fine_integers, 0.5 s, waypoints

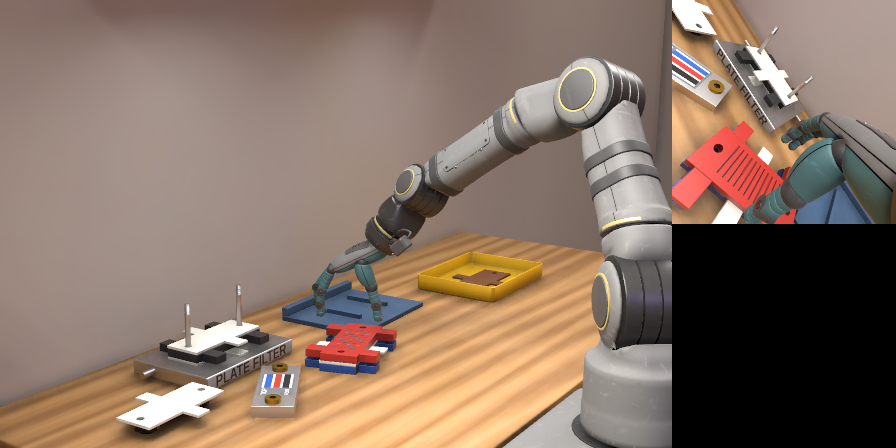R 539 -101 872, 1 0 -100, 95 30 1, 76, tips 13 -6 104, 18 81 105, 4 82 105. Base. Camera -305 1116 1337, 57 -80 -22, -81 -58 0
53934,-10142,87184,18595,25250,35,7571,1277,-646,10413,1785,8145,10500,393,8226,10527,0,0,0

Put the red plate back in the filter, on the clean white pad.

53504,-10563,85427,18528,25350,-1,7129,1279,-276,10432,1785,8149,10599,392,8016,10534,-5,-2,-2
